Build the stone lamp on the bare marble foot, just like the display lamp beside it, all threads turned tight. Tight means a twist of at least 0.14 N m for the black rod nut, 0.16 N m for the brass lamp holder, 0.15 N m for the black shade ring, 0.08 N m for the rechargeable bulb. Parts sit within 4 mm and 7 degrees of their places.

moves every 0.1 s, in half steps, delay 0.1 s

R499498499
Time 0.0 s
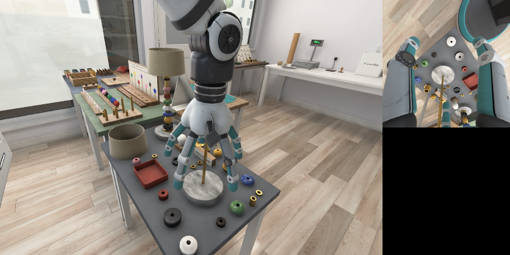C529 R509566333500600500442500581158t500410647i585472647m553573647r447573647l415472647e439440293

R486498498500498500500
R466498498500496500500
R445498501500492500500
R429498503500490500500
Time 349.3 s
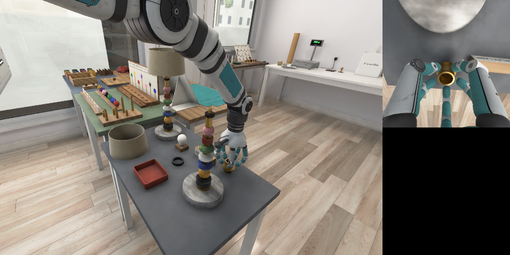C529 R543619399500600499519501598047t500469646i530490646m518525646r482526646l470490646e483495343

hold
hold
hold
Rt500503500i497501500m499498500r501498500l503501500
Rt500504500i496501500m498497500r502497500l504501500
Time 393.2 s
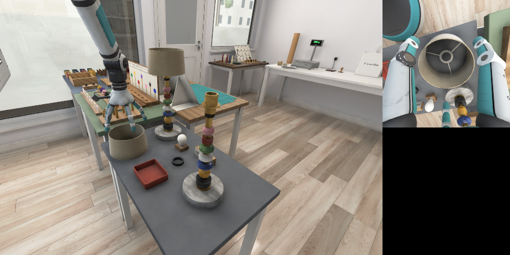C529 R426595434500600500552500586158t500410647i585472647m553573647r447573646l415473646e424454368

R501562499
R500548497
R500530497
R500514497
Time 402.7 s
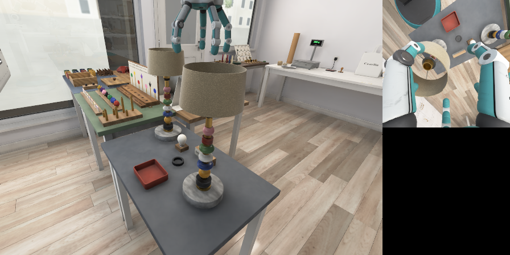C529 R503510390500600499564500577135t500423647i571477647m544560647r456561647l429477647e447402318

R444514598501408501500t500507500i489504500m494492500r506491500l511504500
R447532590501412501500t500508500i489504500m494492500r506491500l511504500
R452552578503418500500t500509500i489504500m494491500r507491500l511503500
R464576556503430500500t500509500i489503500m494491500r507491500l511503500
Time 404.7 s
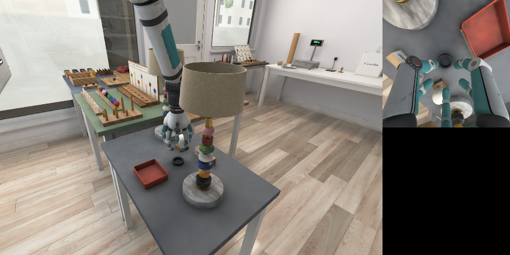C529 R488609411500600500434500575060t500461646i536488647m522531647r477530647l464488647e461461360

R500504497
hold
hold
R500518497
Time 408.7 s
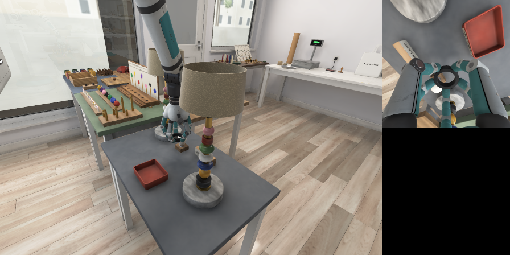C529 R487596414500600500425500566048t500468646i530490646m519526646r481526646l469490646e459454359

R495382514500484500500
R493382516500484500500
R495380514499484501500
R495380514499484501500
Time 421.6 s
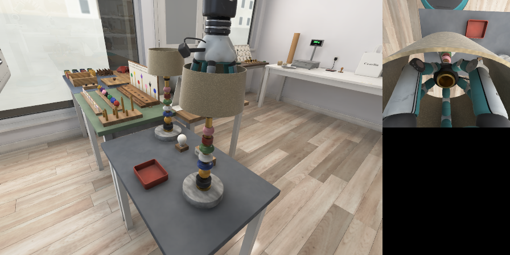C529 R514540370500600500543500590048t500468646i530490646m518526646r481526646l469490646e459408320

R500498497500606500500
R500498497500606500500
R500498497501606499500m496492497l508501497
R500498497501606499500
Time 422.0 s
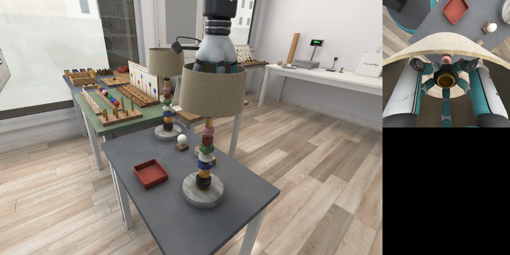C529 R514540370500600500591500541048t500468646i530490646m518526646r481526646l469490646e459408320

R500498497500606500500
R500498497500606500500
R500498497500604500500
R500498497500604500500
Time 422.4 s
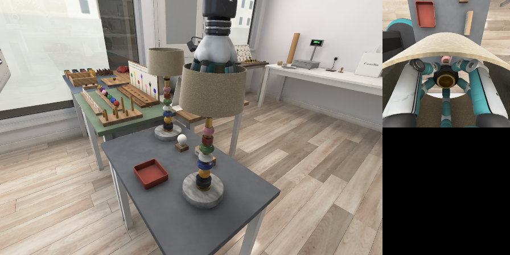C529 R514540370500600499593500464048t500468646i530490646m519526646r481526646l469490646e459408320

R498498496501606499500
R498498496501606499500
R498498496500606500500
R500498497500606500500
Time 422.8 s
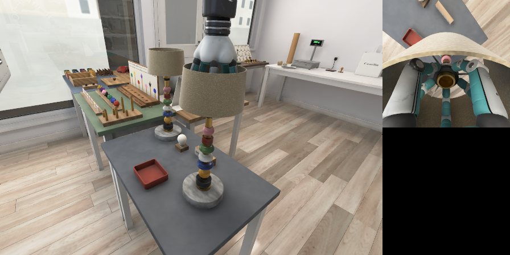C529 R514540370500600500539500408048t500468646i530490646m519526646r481526646l469490646e459408319

R500498497500606500500
R498498496500606500500
R498498496500604500500
R498498496501570499500
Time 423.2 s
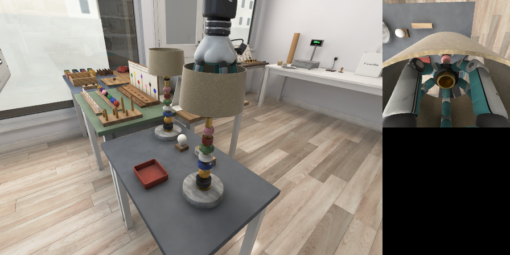C529 R514540370500600500461500408048t500468646i530490646m519526646r481526646l469490646e460408320

R500498497501528499500
hold
hold
R500498497500496500500t500504498i495502498m497495498r503496498l505500498
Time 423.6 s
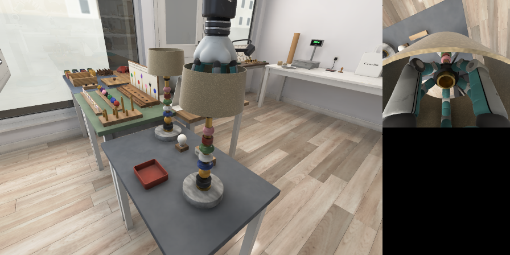C529 R514540370500600500442500418048t500468646i530490646m519526646r481526646l469490646e459408319

R500498497500494500500t500501500i499500500m500499500r501499500l501500500
R500498497500494500500t500499500i501500500m501500500r500501500l499500500
R500498497500494500500m501500500r500501500
R500498497500484500500t500499500i501500500m501501500r500501500l499500500
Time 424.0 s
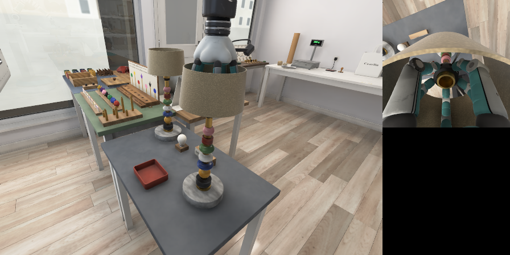C529 R514540370500600500446500416051t500466647i532490647m519527647r480527646l467489646e459408320

R500498497500468500500t500499500r500501500
R500498497500438500500t500497500i503499500m502503500r498503500l497499500
R500498497501410501500
R500498497501396501500l499499500
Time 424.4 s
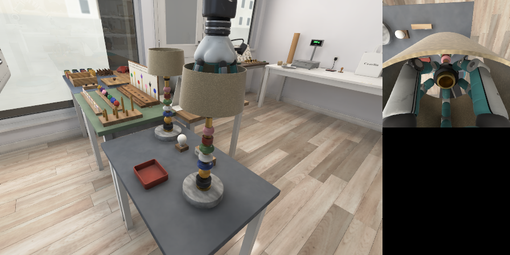C529 R514540370500600500487500401056t500464647i534489647m521530647r479529646l465489646e460408320

R500498497500394500500t500499500i502499500m501501500
R500498497500394500500t500499500l499500500
R499498499500394500500
R500498497500396500500r500501500
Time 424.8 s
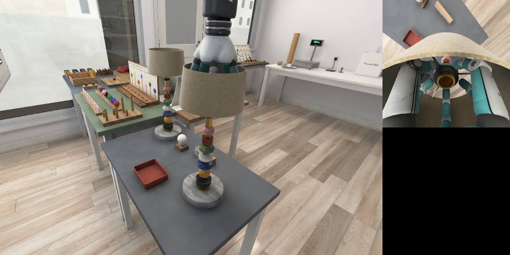C529 R514540370500600500554500416059t500462647i536488647m522531647r478530646l465488646e460408320

R500498497500396500500
R500498497500394500500
R499498499500394500500
R499498499501394501500
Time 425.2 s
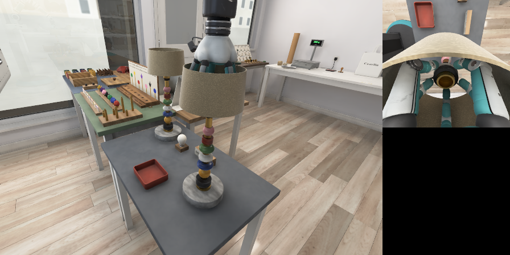C529 R514540371500600500599500490059t500462647i536488647m522531647r478531647l464488646e459408320

R500498497501394501500
R498498496500394500500
R498498496500396500500
R500498497500396500500
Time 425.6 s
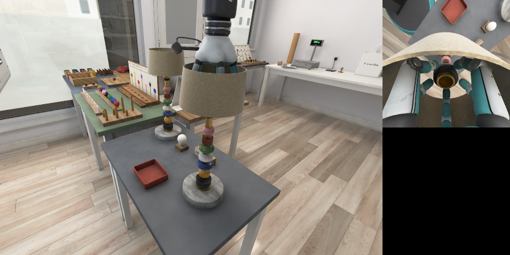C529 R514540371500600500577500564059t500462647i536488647m522531647r478531647l464488646e459408320

R500498497500394500500
R500498497500394500500
R498498496500394500500
R498498496500394500500
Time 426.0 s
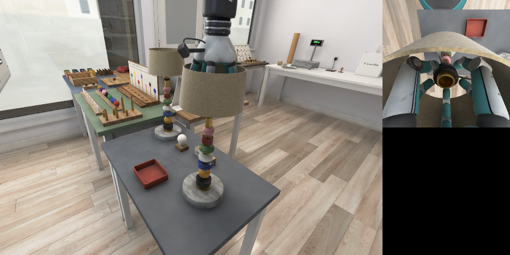C529 R514540371500600500518500598059t500462647i536488647m522531647r478531647l464488646e459408320

R499498499500394500500
R499498499500394500500
R500498497500396500500
R500498497500396500500
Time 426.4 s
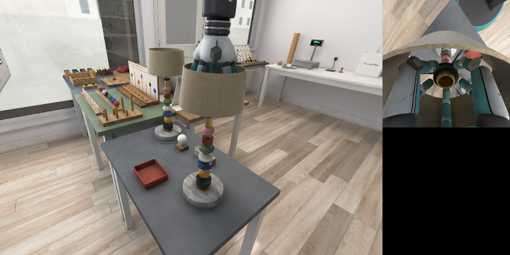C529 R514540371500600499442500581059t500462647i536488647m522531647r478531647l464488646e459408320

R500498497500394500500
R498498496501394501500
R498498496501394501500
R501498496501394499500
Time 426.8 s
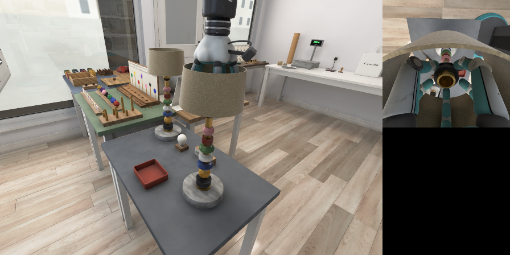C529 R514540370499600500401500515059t500462647i536488647m522531647r478531647l464488646e459408320

R500498497501394499500
R500498497500416500500
R500498497500458500500
R500498497500488500500
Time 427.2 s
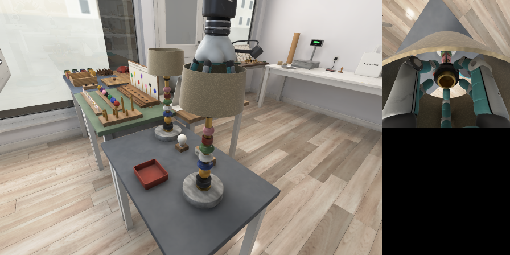C529 R514540371500600500414500449059t500462647i536488647m522531647r478531647l464488646e459408320

hold
hold
R500498497500502500500t500503500i497501500m498497500r501497500l502501500
R500498497500506500500t500505500i495502500m497495500r502496500l504501500
R500498497500518500500t500505500i495502500r503496500
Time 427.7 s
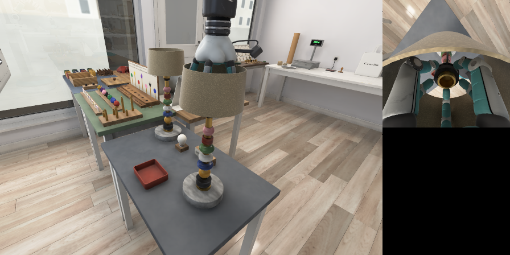C529 R514540371500600500414500449058t500463647i535488647m522530647r478530646l464489646e459408320

R500498497500534500500t500505500i495502500m497495500r503496500l504501500
R500500497501564499500t500505500i499500500m500500499r503496500l504501500
R500500497501592499500t500500499r500500499
R500500497500604500500t500503499i495502498m496495498r502497499l502501499
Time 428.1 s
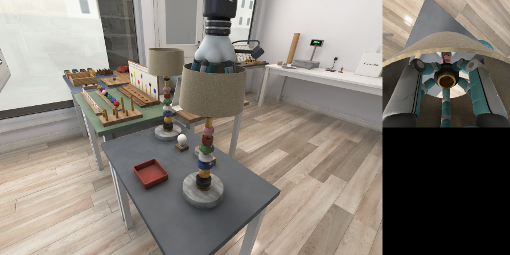C529 R514540370500600500403500475050t500468647i531489647m520527647r481527647l468490646e459408320

R500500497501606501500t500506497i490504496m492490496r505493496l506502497
R500500497500606500500t500508498i489505496r506491497l508502497
R500498497500606500500t500507497
R500498497500606500500m493491497
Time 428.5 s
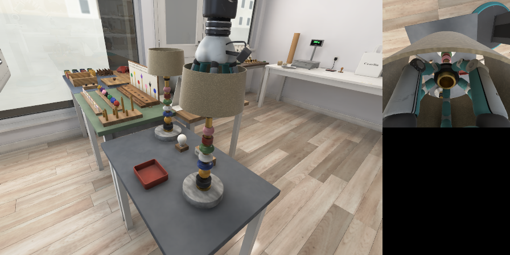C529 R514540370500600500414500551048t500469646i531490647m520526646r481526646l469490646e460408320

R500498497500606500500l508503497
R500498497500606500500
R500500497501606499500
R500500497501606499500
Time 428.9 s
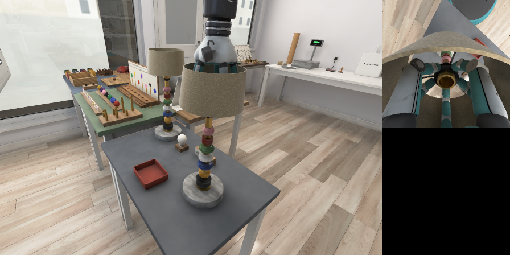C529 R514540370500600500477500597048t500468646i531490647m519526647r481526646l469490646e460408320

R500498497500604500500
R500500497500606500500
R500500497500606500500
R498500496500606500500m495491496
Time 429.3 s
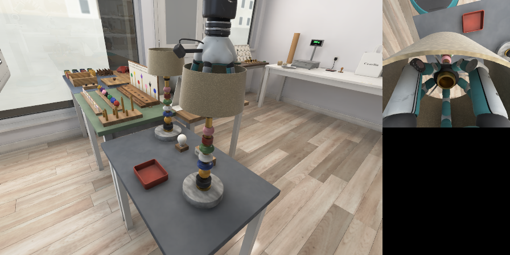C529 R514541370500600500553500585048t500468646i530489647m519526647r481526647l469490646e460408320

R498500496500606500500
R498500496500606500500
R498500496500606500500
R498500496500606500500
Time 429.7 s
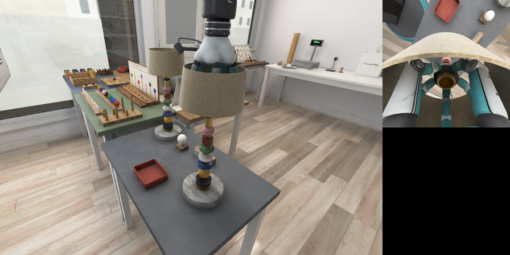C529 R514541370500600500598500521048t500468646i530489647m520526647r481526647l469490646e460408320

R500500497500606500500
R500500497501606501500
R498500496501606501500
R498500496500606500500
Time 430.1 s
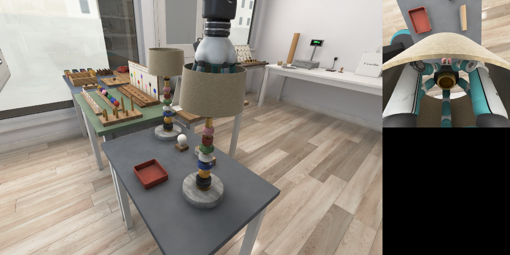C529 R514541370500600500583500444048t500468646i530489647m520526647r481526647l469490646e460408320

R500500497500606500500
R500500497500606500500
R500500497500606500500
R499500499500604500500
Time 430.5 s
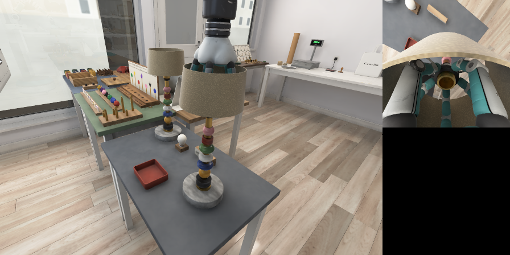C529 R514541370500600500508500400048t500468646i530489647m520526647r481526647l469490646e460408320

R500500497500606500500
R500500497500586500500
R500500497500544500500
hold
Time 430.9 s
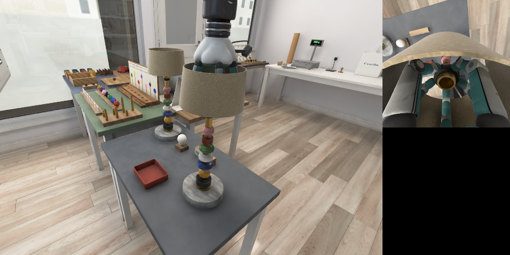C529 R514541370500600500447500415048t500468646i530489647m520526647r481526647l469490646e460408320

hold
R500500497501496499500t500506498i492505497m496493498r504494497l507501498
R500500497501494499500t500502499i497502499m498497499r502498499l503501499
R498500496500494500500t500499500i500499500m501500500r500501500l499500500
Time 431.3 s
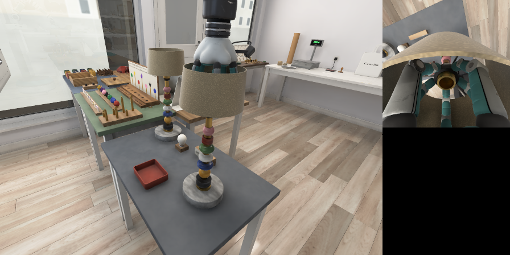C529 R514541370500600500443500418048t500468646i530490647m520526647r481526647l469490646e460408320

R500500497500492500500i501499500m501500500
R499500499500482500500t500499500m501500500r500501500l499500500
R499500499500466500500t500499500i501500500m501501500r500501500l499500500
R500498497500436500500t500497500i503499500m502502500r498502500l497499500
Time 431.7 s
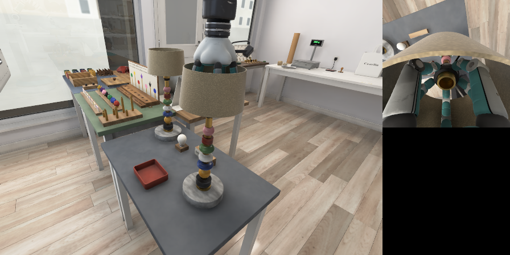C529 R514541370500600500449500414051t500467646i532489647m520527647r480527647l468489646e460408320

R500498497501408501500t500496500i504499500m503503500r498503500
R498498496501396501500t500498500i503499500l499500500
R498498496500394500500t500499500m501502500r499502500l499500500
R500498497501394499500i501500500r499501500
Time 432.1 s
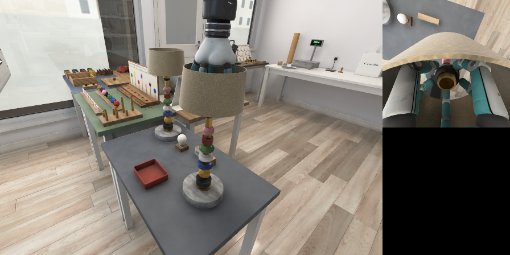C529 R514541370500600500508500400058t500463647i535488647m523530647r479530647l465489646e460408320

R500498497500394500500t500499500
R498498496500394500500m499500500
R498498496500396500500
R500498497500398500500
